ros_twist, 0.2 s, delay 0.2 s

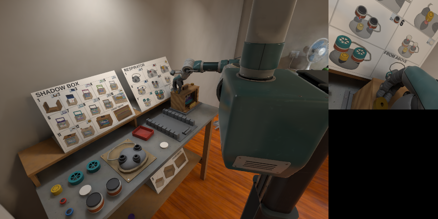R 334 -629 1006, 0 0 -100, 65 -76 0, 21, tips 15 29 124, 23 66 125, 6 65 125, -10 40 65, -21 39 59. Base. Camera 168 385 1447, 22 -84 -50, -97 -23 -4

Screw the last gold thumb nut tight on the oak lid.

twist: {linear: {x: 0.005, y: 0.000, z: 0.001}, angular: {x: 0.05, y: 0.02, z: -1.95}}
gripper: {position: 0.004}
thumb: {thumb_x: -0.009, thumb_y: -0.020, thumb_z: 0.009}
index: {index_x: -0.003, index_y: 0.006, index_z: 0.005}
middle: {middle_x: 0.001, middle_y: 0.005, middle_z: 0.004}
ring: {ring_x: 0.000, ring_y: -0.002, ring_z: -0.011}
little: {little_x: 0.003, little_y: 0.005, little_z: -0.006}
cmd_vel: {linear: {x: 0.000, y: 0.000}, angular: {z: 0.00}}
